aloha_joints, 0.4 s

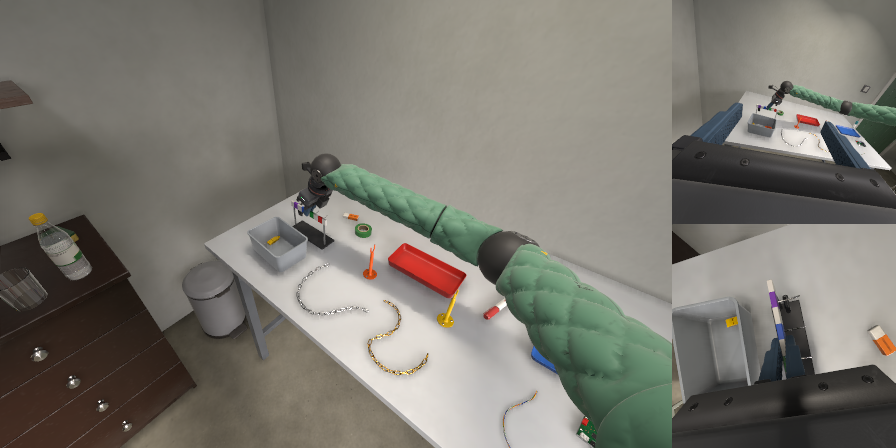R joints 66 16 -69 75 -119 71 7, 954 85 113, 29 31 -90, 72 -69 0, 7. L joints -11 41 52 132 -67 68 -26, 495 507 440, 69 -72 -7, -72 -69 6, 110. Torso joints 718. Camera 148 4 690, 79 -1 -62, -1 -100 0
[-0.190, 0.712, 0.902, 2.303, -1.167, 1.191, -0.452, 1.00, 1.158, 0.285, -1.209, 1.312, -2.072, 1.239, 0.125, 0.06, 0.718]

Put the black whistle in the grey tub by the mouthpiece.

[-0.190, 0.712, 0.903, 2.304, -1.167, 1.191, -0.452, 1.00, 1.154, 0.289, -1.215, 1.351, -2.157, 1.267, 0.329, 0.00, 0.718]
